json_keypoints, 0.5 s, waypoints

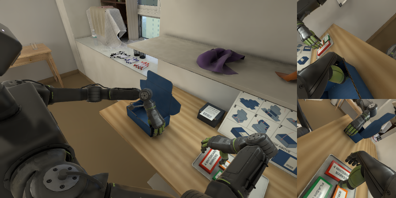R 546 -368 934, 8 0 -100, 1 100 0, 65, tips 15 7 124, 21 87 125, 4 87 125, -13 88 122, -27 88 110. L 477 -70 891, 0 1 -100, 17 99 1, 5, tips 15 -37 124, 22 -58 126, 4 -56 123, -12 -55 120, -28 -55 109. Base. Camera 102 -405 1518, 55 56 -61, 72 -70 1
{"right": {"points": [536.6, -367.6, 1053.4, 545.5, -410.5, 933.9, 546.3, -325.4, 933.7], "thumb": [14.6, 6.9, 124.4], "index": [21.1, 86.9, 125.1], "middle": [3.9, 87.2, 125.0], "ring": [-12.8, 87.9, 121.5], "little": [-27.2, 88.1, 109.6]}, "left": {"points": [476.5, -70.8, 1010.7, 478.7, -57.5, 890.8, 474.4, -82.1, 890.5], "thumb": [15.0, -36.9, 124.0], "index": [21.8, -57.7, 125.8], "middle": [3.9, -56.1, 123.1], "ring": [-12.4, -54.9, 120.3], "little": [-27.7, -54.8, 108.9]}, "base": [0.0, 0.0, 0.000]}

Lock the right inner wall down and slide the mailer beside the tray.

{"right": {"points": [536.5, -367.7, 1053.2, 545.4, -410.8, 933.7, 546.2, -325.4, 933.5], "thumb": [14.7, 6.6, 124.4], "index": [21.0, 87.2, 125.0], "middle": [3.9, 87.3, 124.9], "ring": [-12.9, 88.5, 121.5], "little": [-27.8, 89.7, 109.0]}, "left": {"points": [476.6, -70.6, 1008.8, 481.4, -42.6, 889.1, 472.1, -95.9, 888.5], "thumb": [14.8, -21.4, 124.0], "index": [21.7, -71.1, 125.8], "middle": [3.9, -70.3, 125.2], "ring": [-12.4, -69.3, 121.3], "little": [-28.8, -72.3, 108.9]}, "base": [-0.2, 0.1, 0.000]}
